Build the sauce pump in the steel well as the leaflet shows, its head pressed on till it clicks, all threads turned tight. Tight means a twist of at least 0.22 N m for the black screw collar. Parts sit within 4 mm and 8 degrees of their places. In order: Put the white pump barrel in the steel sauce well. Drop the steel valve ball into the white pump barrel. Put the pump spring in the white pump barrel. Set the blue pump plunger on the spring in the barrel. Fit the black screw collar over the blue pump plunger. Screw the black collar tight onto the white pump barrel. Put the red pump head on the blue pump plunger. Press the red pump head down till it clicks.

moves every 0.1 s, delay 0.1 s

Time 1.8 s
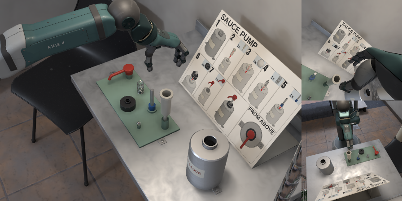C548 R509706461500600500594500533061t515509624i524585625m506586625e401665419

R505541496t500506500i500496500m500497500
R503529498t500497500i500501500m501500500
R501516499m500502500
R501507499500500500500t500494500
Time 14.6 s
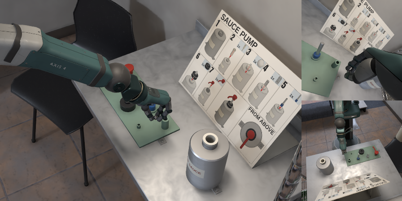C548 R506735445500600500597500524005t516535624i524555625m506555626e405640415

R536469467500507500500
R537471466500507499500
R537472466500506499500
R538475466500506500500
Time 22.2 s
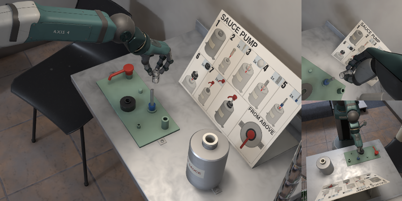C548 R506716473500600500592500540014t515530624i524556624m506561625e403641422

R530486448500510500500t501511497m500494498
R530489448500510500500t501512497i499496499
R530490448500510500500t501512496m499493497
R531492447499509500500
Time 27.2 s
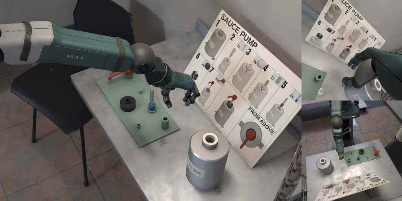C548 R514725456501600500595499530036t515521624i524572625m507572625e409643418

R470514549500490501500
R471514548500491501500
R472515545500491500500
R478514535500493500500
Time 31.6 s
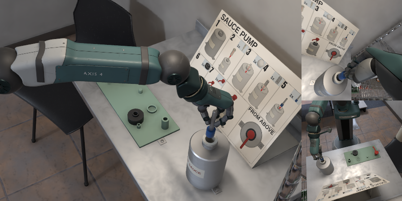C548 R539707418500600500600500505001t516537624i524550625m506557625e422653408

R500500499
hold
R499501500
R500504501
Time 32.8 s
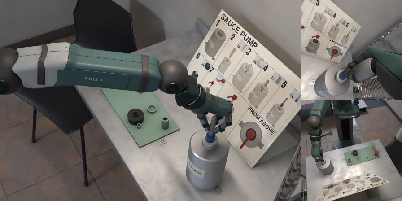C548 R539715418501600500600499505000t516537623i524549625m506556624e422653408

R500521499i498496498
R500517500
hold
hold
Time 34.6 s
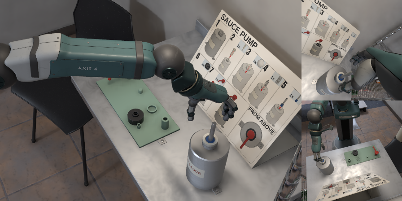C548 R533706424501600498599500512074t515502625i524591626m506591625e415647410

R466524539496488499500
R466526539496487500500
R465526540497487500500
R465526540497487499500
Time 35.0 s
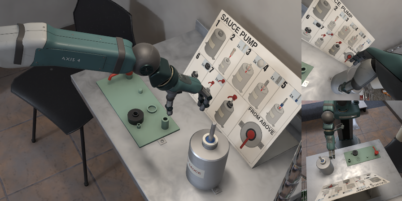C548 R519716439503600493596499530074t515502625i524591626m506591625e406641414

R465527539497487499500
R466528539497487499500
R466528540497486499500
R466527540497486499500
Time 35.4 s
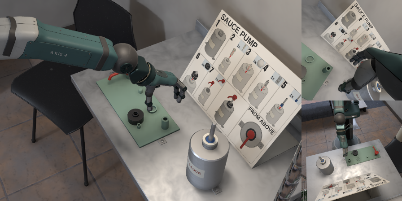C548 R505727454507599489588499547074t515502625i524591626m506591625e401638418

R465527540497486498500
R465528539497486498500
R465529539497486498500
R467529538497486499500
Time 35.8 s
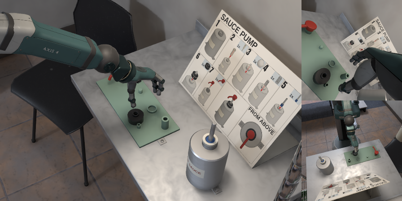C548 R490740471513598486576499565074t515502625i524591626m506591625e399638424

R469528535498487499500
R475524528498490499500
R483517519499493499500
R492509510
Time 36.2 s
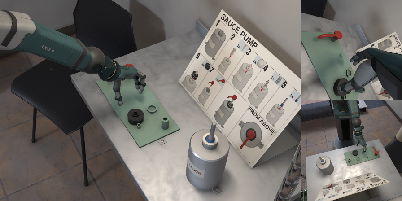C548 R481749481517597485566500575074t515502625i524591626m506591625e399640429

R497503504
hold
hold
R504500491500502500500
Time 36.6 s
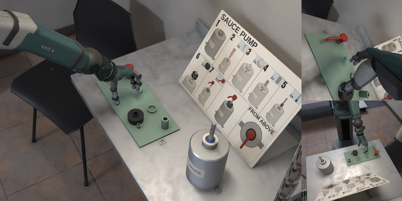C548 R479751483517597485565500576074t515502625i524591626m506591625e399640429

R509500481500504500500
R513500473500506500500
R514500470500507500500
R512500475500506500500
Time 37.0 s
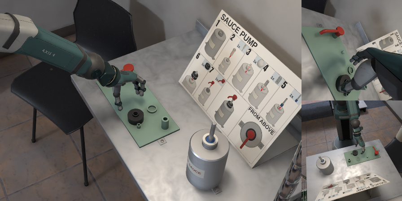C548 R484751474516597484570500572074t515502625i524591626m506591625e400640426

R509500482500504500500
R505500490
hold
hold
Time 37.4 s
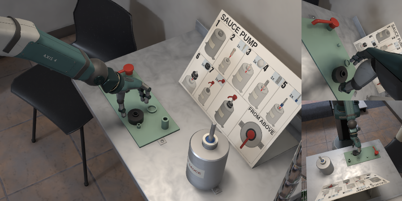C548 R486751469515597484572500569074t515502625i524591626m506591625e401640425

hold
R500507499t500503500i500496500m500495500
R501515499
R501521499i500496500m500495500
R501520499t500503500i500496500m500495500
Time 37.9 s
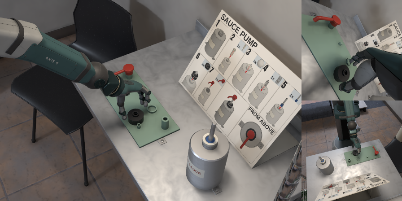C548 R486757469515597483573500569067t515505625i524587626m506586625e404642426

R500517499i500496500m500495500
R500512500t500503500i500496500m500495500
R500507500t500503500i500495500m500495500
Rt500503500i500495500m500495500
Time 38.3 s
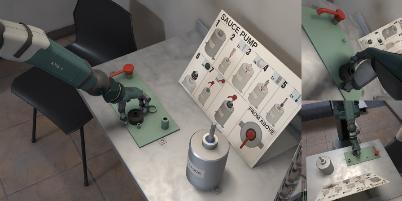C548 R486761468515597484573500569057t515508625i524582626m506580625e407644428

Rt500503500i500495500m500495500
R500500500t500503500i500495500m500495500
Rt500504500i500495500m500495500
Ri500495500m500499500
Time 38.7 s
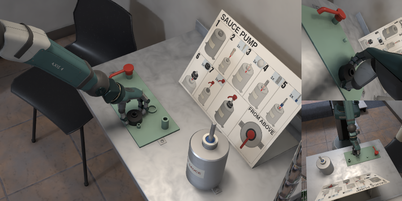C548 R486761468515597484573500569050t516510625i524576626m506576625e407644428

Rt500499500i500494500
Rt500504499i500498499m500498499
R500498500t500513499i499495499m500493498
R501490498500501500500t501524497i499491498m500489497
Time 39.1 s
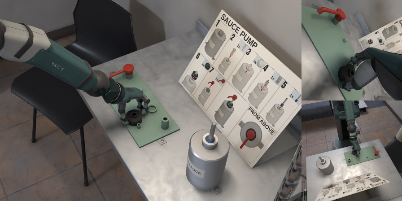C548 R486761468515597484572500569048t515511624i524574625m506575625e406644427

R505480495t502525496i499489498m500488497
R513470487500503500500t502526496i499487498m500487497
R521465479500506500500
R527461474500507500500
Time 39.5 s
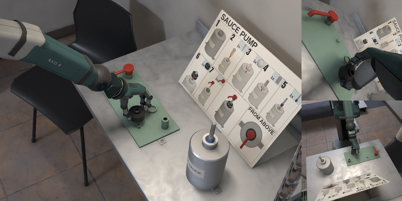C548 R491751464515597483575500566046t516512625i524573626m507574625e403641424

R529459471500507500500m499487496
R530459470500507500500
R531460469500507500500
R531460469500507500500
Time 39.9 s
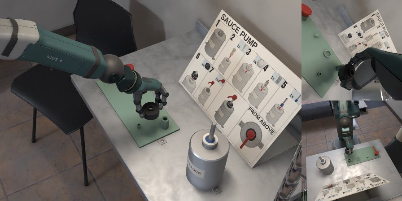C548 R503734453513597482582500558046t516512625i524573626m506574625e402639418

R531460469500507500500
R531460469500507500500
R531461469500507500500
R531462468500506500500
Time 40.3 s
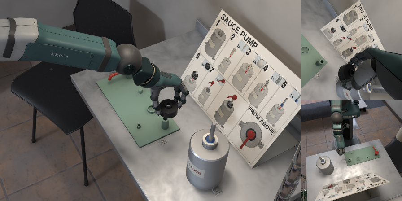C548 R517716439510598480588501548046t516512625i524573626m506574625e404640414

R531461468500506499500
R531461468500506499500
R531462468500506500500
R532463468500506500500
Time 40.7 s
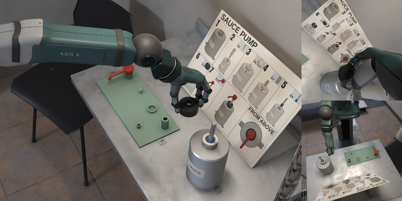C548 R528702428509598480591500541046t516512625i524573626m506574625e411644411

R530466469500505499500
R524474475500504499500
R517484483500503499500
R509493491
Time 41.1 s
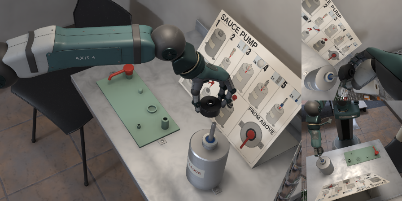C548 R538691418508598479594500535046t516512625i524573626m506574625e420652409

R503497496
hold
hold
R500512500
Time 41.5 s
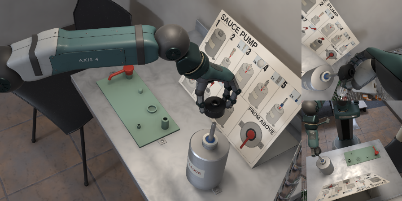C548 R539690417508597479594500535046t516512625i524573626m506574625e421652409

R500523500
R501529501
R501529501
R500528501
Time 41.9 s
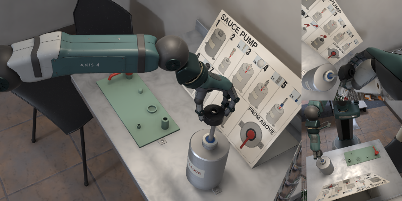C548 R539701418508597479594500535046t516512625i524573626m506574625e420652409

R499525500
R500518500
R500512500
R500508500
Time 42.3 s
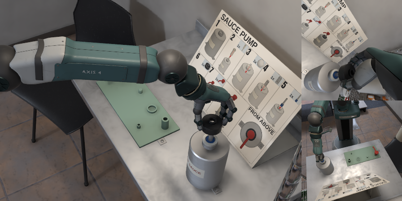C548 R539707418509597479594499535046t515512625i524573626m506573625e420651409

R500507500
hold
hold
R500502500
R500498500
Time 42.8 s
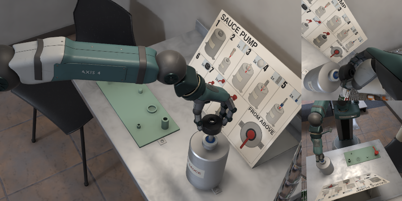C548 R539707418509597479594499535046t515512625i524573626m506573625e420651409

R500497500
hold
hold
hold
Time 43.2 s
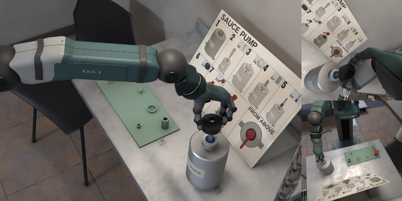C548 R539707418508597479594500535046t515512625i524573626m506573625e420651409

R501502499
R502504499
R502506499
R501507500
R500507500500500501500
